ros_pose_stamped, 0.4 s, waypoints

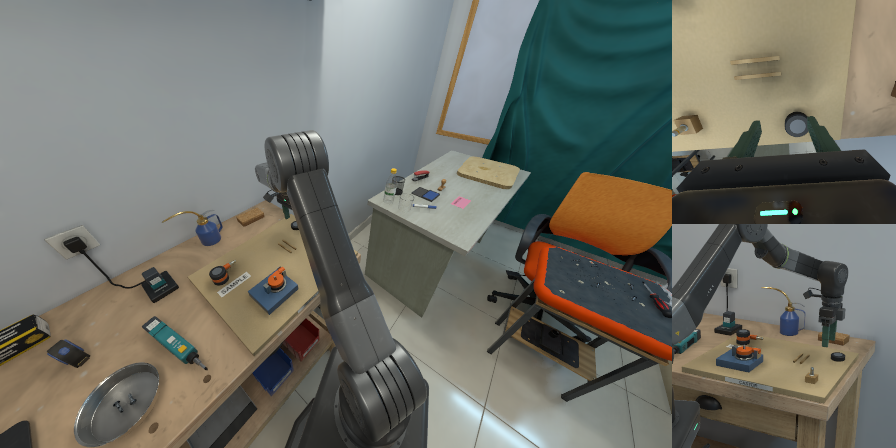R 532 440 92, 0 0 -100, 34 94 -1, 66. Base. Camera -88 32 658, 73 26 -63, 34 -94 0
pose: {position: {x: 0.5323, y: 0.4404, z: 0.0917}, orientation: {x: -0.175, y: -0.985, z: 0.003, w: 0.002}}
gripper: {position: 0.0659}
base: {forward: 0.0000, left: 0.0000, turn_left: 0.000}

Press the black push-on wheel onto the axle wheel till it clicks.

pose: {position: {x: 0.5727, y: 0.4518, z: 0.0827}, orientation: {x: -0.175, y: -0.985, z: 0.001, w: -0.001}}
base: {forward: 0.0001, left: 0.0000, turn_left: 0.000}
